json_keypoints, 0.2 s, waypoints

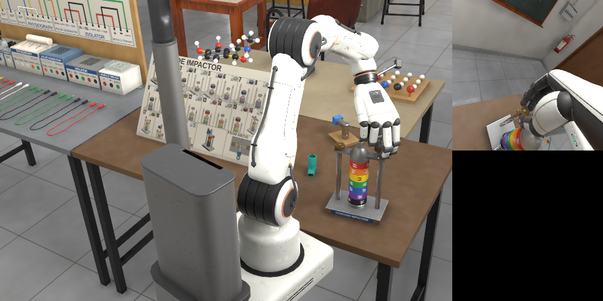R 522 -22 232, 1 -1 -100, -56 -83 0, 20, tips 20 46 176, 34 88 178, 9 86 177, -14 57 85, -30 57 77. Base. Camera -704 -715 1083, 57 63 -52, 71 -70 -7
{"arm": {"points": [520.5, -20.8, 352.2, 533.0, -5.4, 232.2, 510.9, -38.3, 232.2], "thumb": [20.5, 46.1, 176.0], "index": [34.1, 87.6, 177.8], "middle": [8.5, 86.5, 177.2], "ring": [-13.6, 57.5, 85.4], "little": [-29.9, 57.0, 76.9]}, "base": [0.0, 0.0, 0.000]}

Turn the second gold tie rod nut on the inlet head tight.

{"arm": {"points": [522.8, -22.4, 351.4, 532.0, -14.4, 231.4, 512.9, -30.1, 231.4], "thumb": [21.5, 49.5, 175.1], "index": [33.6, 85.1, 177.3], "middle": [8.5, 84.9, 176.7], "ring": [-13.6, 56.9, 84.8], "little": [-29.6, 57.4, 75.8]}, "base": [0.0, 0.1, 0.000]}
